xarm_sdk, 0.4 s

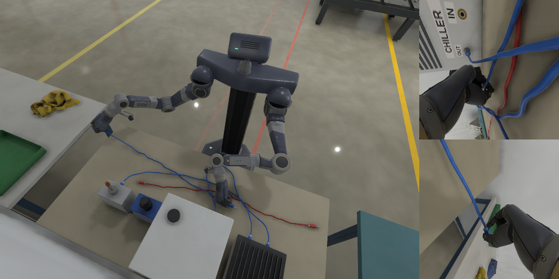R 469 -705 79, 13 -73 -67, 98 17 0, 3, tips 15 34 124, 15 61 126, 7 45 62, -10 43 56, -22 42 51. L 570 151 13, 8 74 -67, -99 11 0, 0, tips 9 -47 120, 18 -49 123, 7 -45 63, -10 -42 56, -22 -41 51. Base. Camera 945 148 1058, -55 -19 -81, -37 93 4
right.set_servo_cartesian([469.5, -705.1, 78.6, 179.7, 48.0, 99.7])
right.set_gripper_position(30)
right.move_thumb(14.6, 34.5, 124.2)
right.move_index(15.4, 60.6, 125.6)
right.move_middle(6.6, 45.1, 62.1)
right.move_ring(-10.4, 43.1, 55.7)
right.move_little(-22.0, 41.6, 51.1)
left.set_servo_cartesian([569.8, 150.9, 13.2, -179.6, 47.8, -96.0])
left.set_gripper_position(0)
left.move_thumb(9.1, -46.7, 120.5)
left.move_index(18.2, -48.6, 122.6)
left.move_middle(6.6, -44.6, 63.3)
left.move_ring(-9.7, -41.6, 56.5)
left.move_little(-21.5, -41.0, 51.2)
base.move(0.0, 0.0, 0.0)

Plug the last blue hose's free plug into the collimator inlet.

right.set_servo_cartesian([468.4, -705.0, 96.8, 180.1, 47.5, 100.6])
right.set_gripper_position(0)
right.move_thumb(14.9, 48.3, 119.3)
right.move_index(17.6, 47.0, 121.3)
right.move_middle(6.5, 45.2, 62.2)
right.move_ring(-10.6, 43.5, 55.5)
right.move_little(-21.5, 41.4, 51.5)
left.set_servo_cartesian([565.3, 150.8, 58.5, -179.8, 47.9, -96.6])
left.move_thumb(16.0, -56.4, 117.6)
left.move_index(19.2, -38.6, 119.0)
left.move_middle(6.6, -44.9, 62.5)
left.move_ring(-9.8, -43.1, 55.0)
left.move_little(-21.2, -41.0, 51.0)
